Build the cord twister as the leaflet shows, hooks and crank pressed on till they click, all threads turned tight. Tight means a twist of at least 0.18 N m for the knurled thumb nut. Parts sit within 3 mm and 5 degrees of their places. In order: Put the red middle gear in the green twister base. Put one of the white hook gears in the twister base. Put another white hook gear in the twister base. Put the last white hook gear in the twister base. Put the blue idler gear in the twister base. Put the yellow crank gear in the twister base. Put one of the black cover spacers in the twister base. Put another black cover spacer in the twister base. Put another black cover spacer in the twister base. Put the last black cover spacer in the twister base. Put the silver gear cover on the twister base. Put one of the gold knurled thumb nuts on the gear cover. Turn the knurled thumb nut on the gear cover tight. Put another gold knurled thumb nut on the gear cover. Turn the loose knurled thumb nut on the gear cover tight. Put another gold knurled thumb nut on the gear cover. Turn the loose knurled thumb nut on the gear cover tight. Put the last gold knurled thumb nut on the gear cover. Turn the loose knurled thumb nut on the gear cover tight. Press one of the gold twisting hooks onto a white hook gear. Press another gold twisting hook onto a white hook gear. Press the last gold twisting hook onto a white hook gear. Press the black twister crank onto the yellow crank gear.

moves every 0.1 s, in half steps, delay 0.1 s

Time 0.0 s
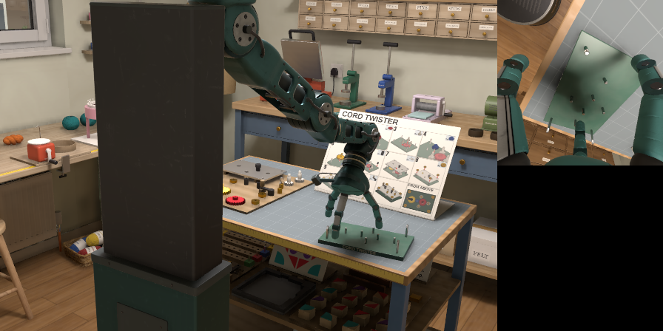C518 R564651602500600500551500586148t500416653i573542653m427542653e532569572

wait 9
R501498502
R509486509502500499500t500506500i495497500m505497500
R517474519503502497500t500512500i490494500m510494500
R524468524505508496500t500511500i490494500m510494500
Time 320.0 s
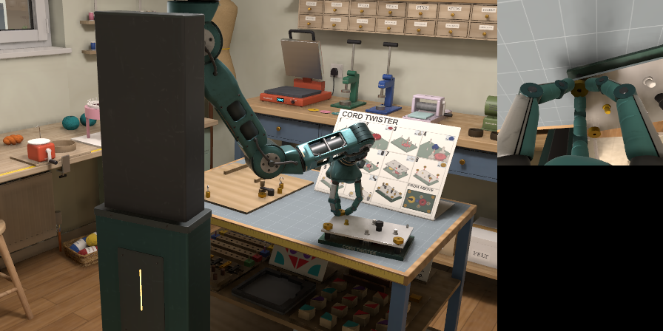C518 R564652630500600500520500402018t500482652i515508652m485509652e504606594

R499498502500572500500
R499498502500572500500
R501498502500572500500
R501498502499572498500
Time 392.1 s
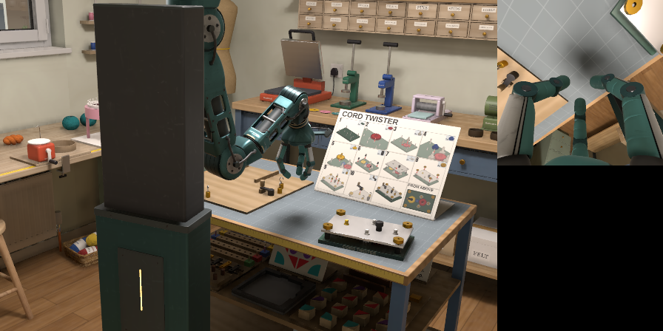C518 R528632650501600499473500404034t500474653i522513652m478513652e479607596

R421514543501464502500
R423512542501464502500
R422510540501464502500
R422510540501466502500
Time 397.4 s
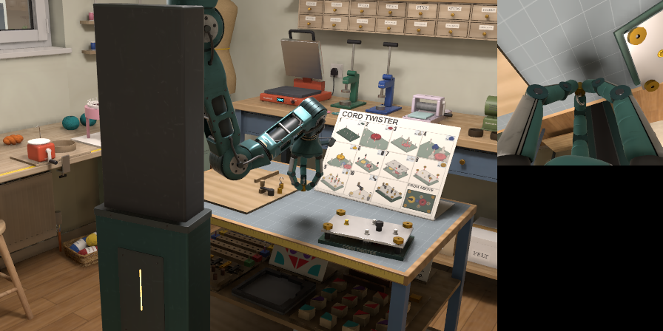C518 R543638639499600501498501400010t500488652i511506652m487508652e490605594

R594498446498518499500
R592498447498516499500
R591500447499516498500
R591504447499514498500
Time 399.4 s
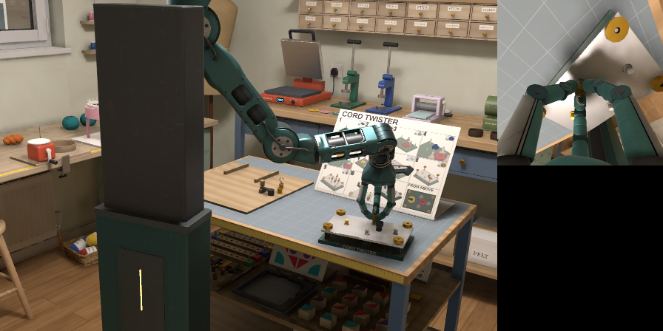C518 R586649615500600500475500403010t500488652i511506652m487508652e516592589

R500510500
R500506500
hold
Rt500513493i482491489m518489489
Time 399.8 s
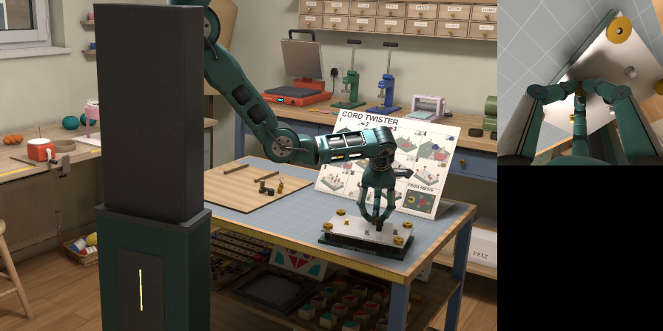C518 R586651615500600500475500403010t500488652i511506652m487508652e516592589

hold
Rt500517491i478489485m522487485
Rt500528481i465481469m535480469
Rt500537470i457476451m543475452
R500506500t500537469i457476450m543475451
R500512500i457476451
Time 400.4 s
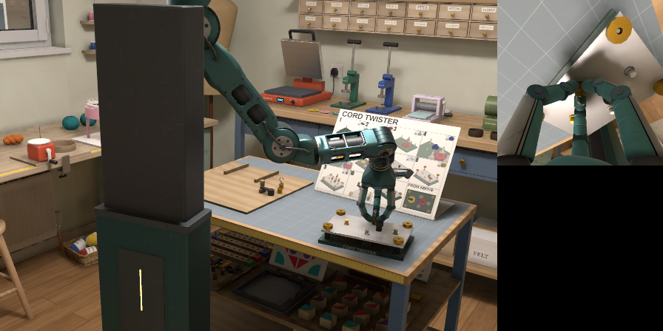C518 R586651615500600500475500403008t500489651i510506651m487507651e516592589

R498524501t500536471i457476452
R498534501i457476452
R498538499t500535471i457475451m544475453
R498540499
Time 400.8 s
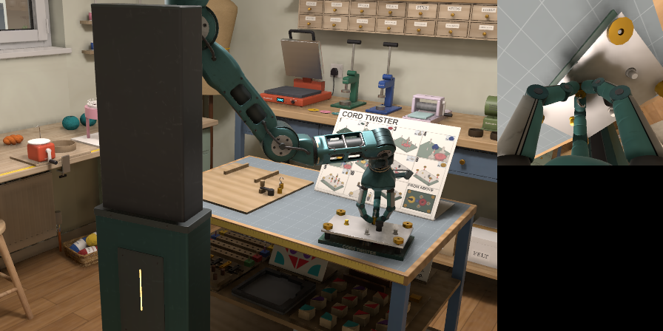C518 R586652615502600500475501403008t500490650i510506651m486508650e516592590

hold
R496530495
R496512495
R496492495
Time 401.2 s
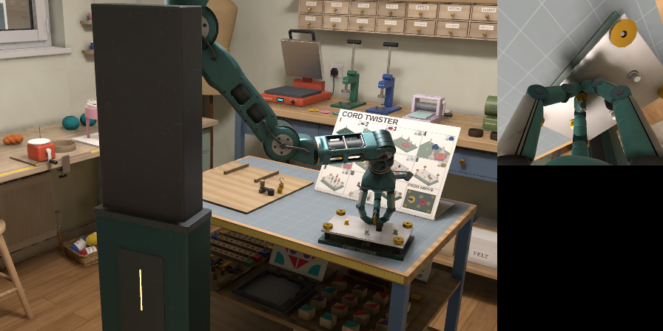C518 R586653616501600500475500403007t500492648i509505650m486508651e516592590

R497490497
Rt500532474m545474452
hold
hold
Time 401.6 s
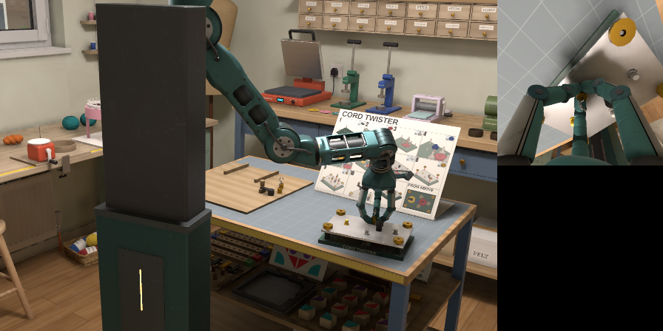C518 R586652616500600500475500403006t500493648i509505650m485509652e516592590

R498498499
hold
hold
hold
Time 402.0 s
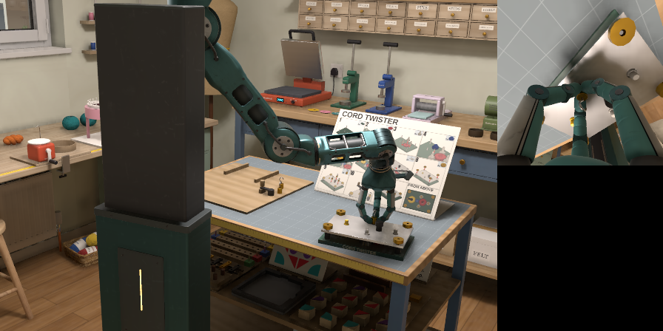C518 R586652616500600500475500403007t500493648i509505651m485509652e516592590

R498498499
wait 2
Rt500531475i458476452m546474451
hold
Rt500517489i474485480m528484480
Rt500501500i499500500m501500500
Rt500499500i501500500m499500500
R498500501t500499500
Rt500499499i500500499m499500500
Rt500499499i501501499m499501500
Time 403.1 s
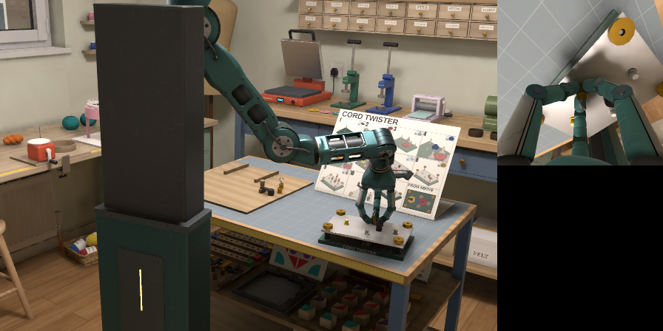C518 R586652616500600500474500403012t500490649i512507652m483510652e516592590

Rt500491501i508505500m495503500
Rt500487503i510506501m494503500
Rt500489503m497502500
Ri504502501m500500501
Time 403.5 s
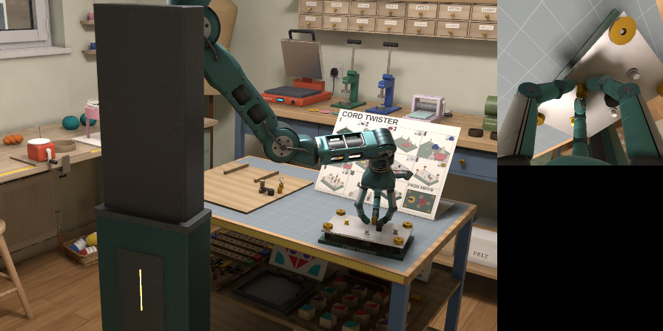C518 R586652616500600500475500403028t500480651i519511652m479512652e516592590

R499490498m501499500
R499470498
R497452503i499500500
R490440516501498502500
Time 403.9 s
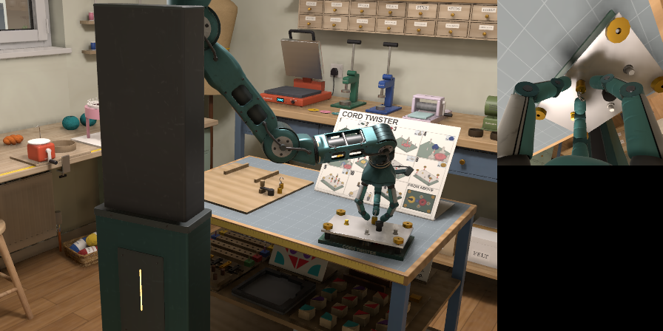C518 R585646616501600500474500403031t500477652i521512652m479512652e515592590

R474448539501494502500
R459468565500490500500
R448488583500488500500
R445496588500488500500
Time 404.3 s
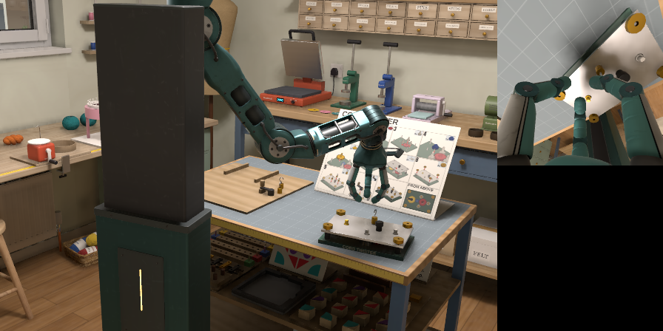C518 R577638628500600500481500402031t500477652i521512652m479512652e511595595

R445498586500488500500
R447500585501486502500
R447500585501486502500
R447500585500488500500
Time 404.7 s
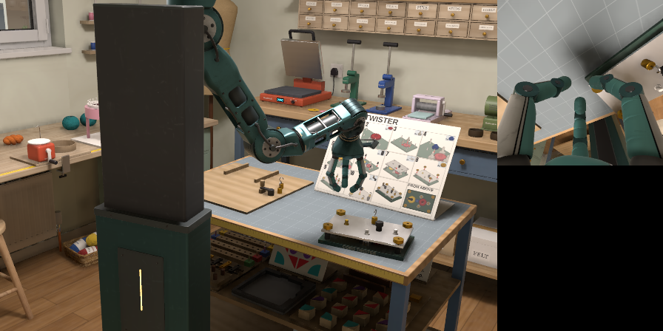C518 R565638647500600500491500400031t500477652i521512652m479512652e506596602

R447500585502488499500
R445500586502486499500
R445500586500486500500
R447500585500488500500
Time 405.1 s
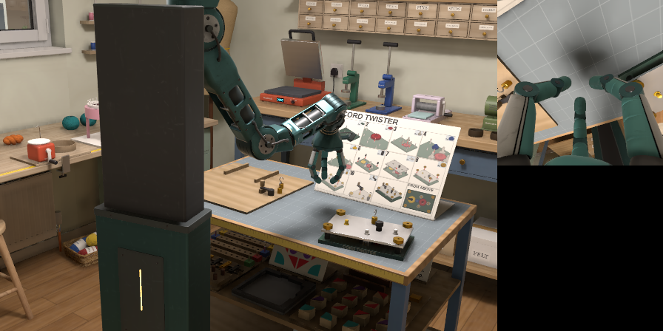C518 R553638666501600499501499400031t500477652i521512652m479512652e501596610

R447498585502488501500
R447500585502488501500
R447500585500490500500
R446500583500490500500
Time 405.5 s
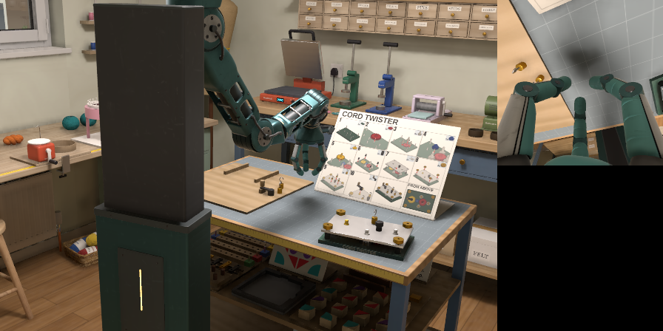C518 R541638685500600499510499400031t500477652i521512652m479512652e499593620

R447502585502490499500
R446510583502490499500
R452520575500492500500
R462530562501494502500
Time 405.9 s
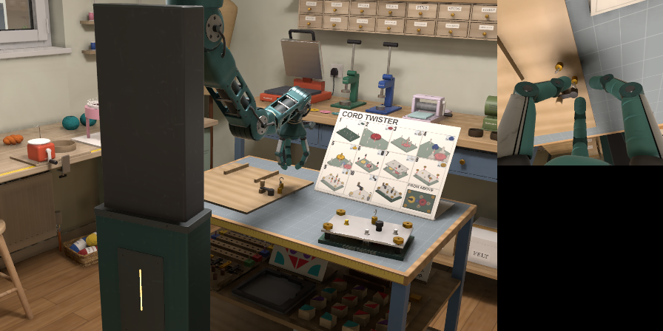C518 R529641703500600499517499401031t500477652i521512652m479512652e496587631

R475534541
R487530521
R495520506502500499500
R500508500
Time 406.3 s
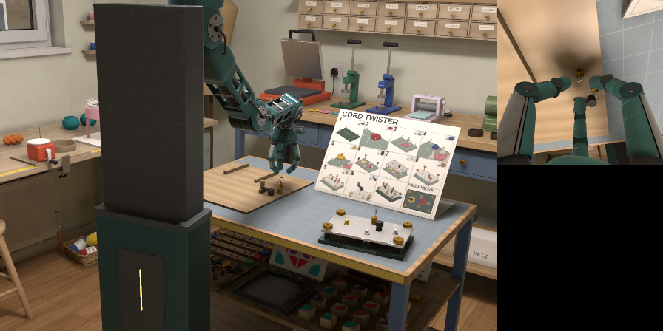C518 R525647709500600499518500402031t500477652i521512652m479512652e495584635

hold
R500500500
hold
R500510500t500504500i496498500m504498500
R502528499
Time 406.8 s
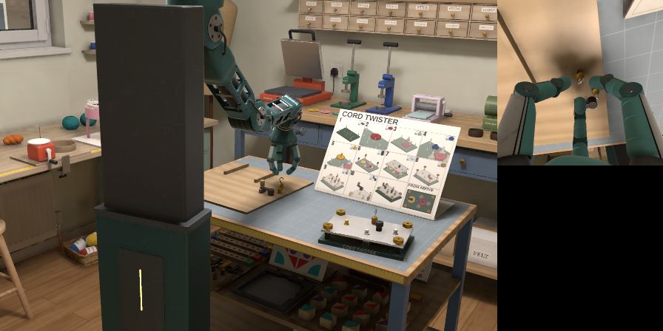C518 R525648709500600500518500402031t500477652i521512652m479512652e495584635

R502542499t500504500i496498500m504498500
R500546500t500504500i496498500m504497500
R500540500t500504500i496498500m504498500
R500528500t500504500i496498500m504497500
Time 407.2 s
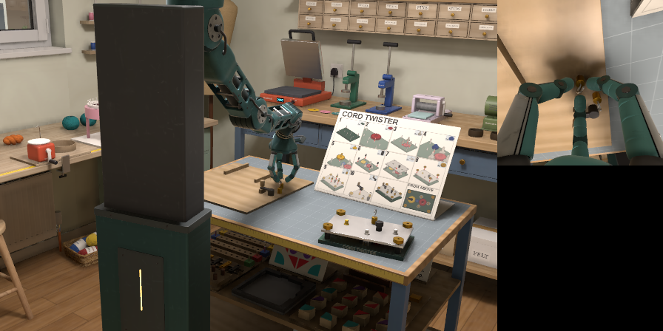C518 R525655709500600500518500402021t500481652i516510652m484510652e496583636

R500516500t500504501i496497500m505497500
Rt500504501i496497500m505497500
Rt500500499i499499499m501499499
Rt500505496i492495495m508495495
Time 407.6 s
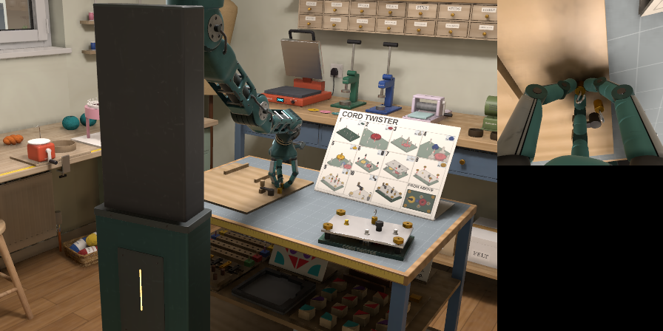C518 R525659709500600500518500402013t500485653i513508653m487507654e497581637

Rt500511493i485491490m515491490
R500492500t500515492i481489488m519489488
R500474500t500514493i482490489
R501452498
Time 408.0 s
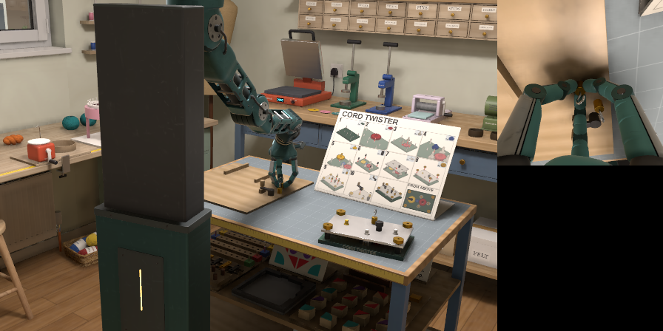C518 R525658709500600500518500402010t500487651i511507652m488507652e496583636

R505428494
R514422477500502500500
R529432451500504500500
R544452430500506500500
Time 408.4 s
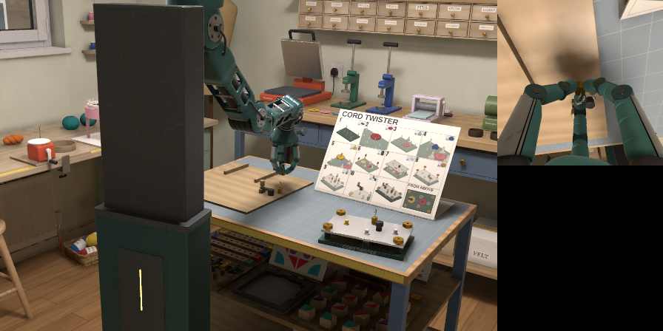C518 R528643705500600501517501402010t500487651i511507652m488507652e496588630

R553472419498506501500
R555488414498508501500
R557496412498508501500
R555500412498508501500
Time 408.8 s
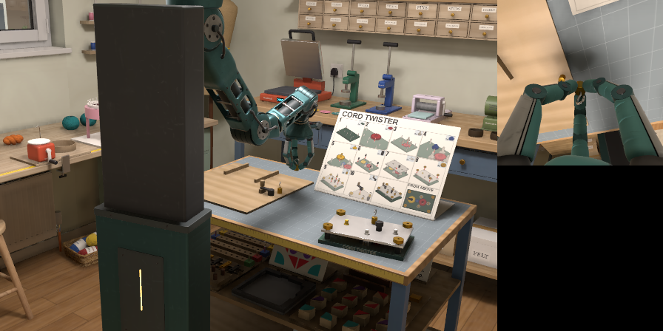C518 R539638687500600500512500401010t500487651i511507652m488507652e499593619

R555502414500510500500
R555500414500512500500
R555500414498510501500
R553500415498510501500
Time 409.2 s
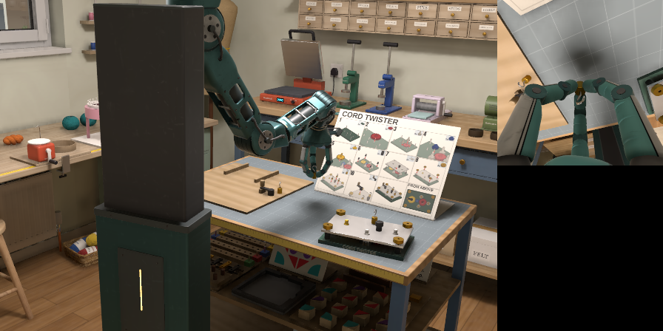C518 R550638670500600501505501400010t500487651i511507652m488507652e501595612

R553500415500512500500
R555500414500512500500
R555500414498512499500
R555500414498512499500
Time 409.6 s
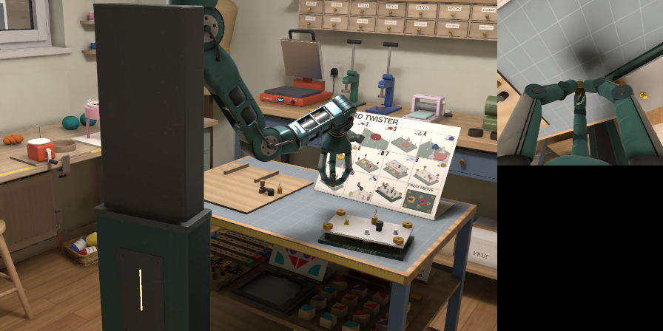C518 R564638649500600501495501400010t500487651i511507652m488507652e506596602

R555500414500512500500
R555500414500512500500
R553500413498512501500
R553500413498512501500
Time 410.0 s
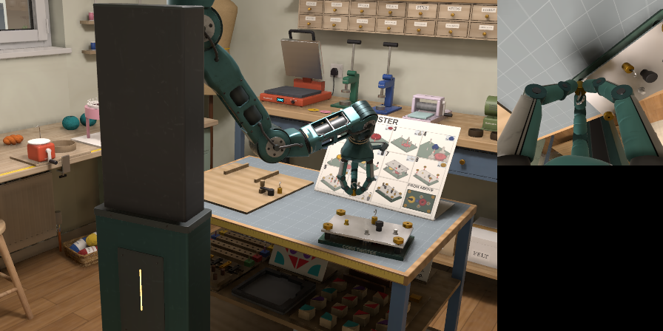C518 R576638630500600501486501401010t500487651i511507652m488507652e513594594

R553500415499510498500
R555502414499510498500
R555508414500510500500
R550518424500508500500
